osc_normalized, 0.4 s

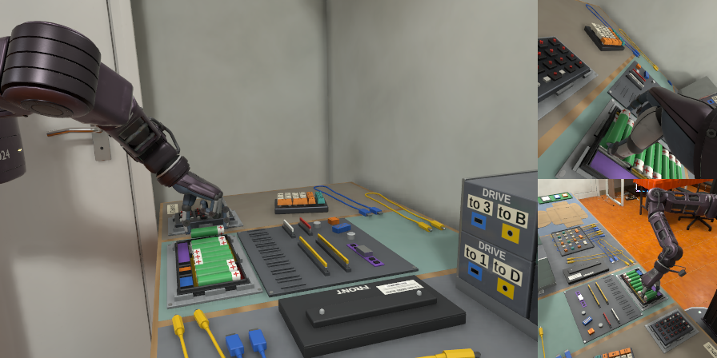R 481 -60 39, 1 0 -100, 99 11 1, 41, tips 13 2 105, 13 75 105, 5 38 53, -9 34 48, -18 34 43. Base. Camera 512 -794 290, 12 97 -22, 99 -14 -5

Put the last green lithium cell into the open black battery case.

[0.000, 0.001, -0.003, 0.000, 0.000, 0.000, 0.35, 0.000, 0.000, 0.000, 0.000, 0.000, 0.000, 0.000, 0.000, 0.000, 0.002, 0.011, -0.012, -0.002, 0.006, -0.004, 0.000, 0.000, 0.000]
